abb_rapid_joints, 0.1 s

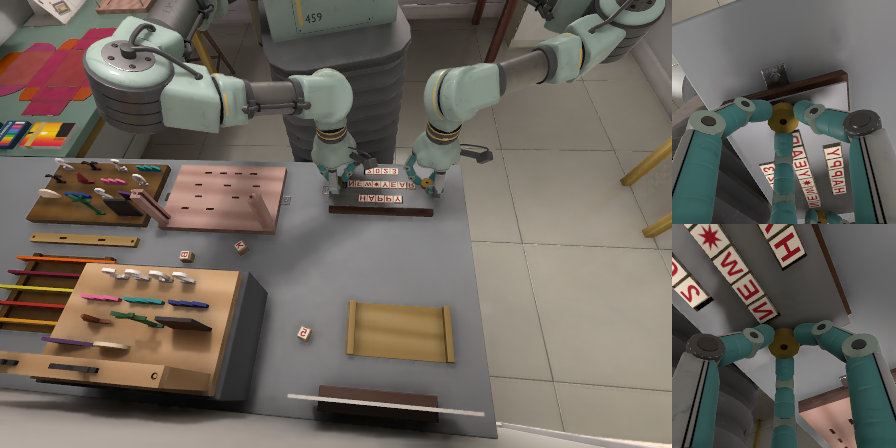R joints 95 18 -115 127 -123 80 -18, 342 -52 45, 0 0 -100, 25 -97 0, 22, tips 0 -18 146, 17 9 146, -17 11 146. L joints 82 38 -98 123 -133 99 55, 395 148 46, 0 0 -100, 100 -2 0, 22, tips 0 18 146, 17 -10 146, -16 -10 146. Torso joints 348. Base. Camera 794 -93 640, -49 3 -87, 17 98 -7
T_ROB_R: MoveAbsJ [95.5,18.0,-115.4,126.5,-123.2,80.3,-17.7], vmax, fine, tool0;
T_ROB_R: g_MoveTo 21.7;
T_ROB_R: Set_thumb [0.0,-17.9,146.1];
T_ROB_R: Set_index [16.7,9.0,145.6];
T_ROB_R: Set_middle [-16.6,10.6,146.0];
T_ROB_L: MoveAbsJ [82.3,38.3,-98.2,123.2,-133.2,99.2,54.8], vmax, fine, tool0;
T_ROB_L: g_MoveTo 21.7;
T_ROB_L: Set_thumb [0.0,17.9,146.1];
T_ROB_L: Set_index [16.6,-10.4,145.9];
T_ROB_L: Set_middle [-16.3,-9.8,145.6];
Set_torso [347.5];
Set_base [0.0,0.0,0.0];

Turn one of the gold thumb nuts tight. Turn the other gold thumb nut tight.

T_ROB_R: MoveAbsJ [91.4,19.5,-110.5,126.7,-126.7,87.0,9.4], vmax, fine, tool0;
T_ROB_R: g_MoveTo 6.6;
T_ROB_R: Set_thumb [0.0,-8.5,142.0];
T_ROB_R: Set_index [3.7,3.2,139.8];
T_ROB_R: Set_middle [-6.3,1.0,140.1];
T_ROB_L: MoveAbsJ [86.3,37.7,-103.5,123.0,-129.7,93.7,27.4], vmax, fine, tool0;
T_ROB_L: g_MoveTo 6.7;
T_ROB_L: Set_thumb [0.0,9.0,142.1];
T_ROB_L: Set_index [5.8,-1.4,139.9];
T_ROB_L: Set_middle [-6.0,-3.8,140.5];
Set_base [0.0,-0.1,0.0];
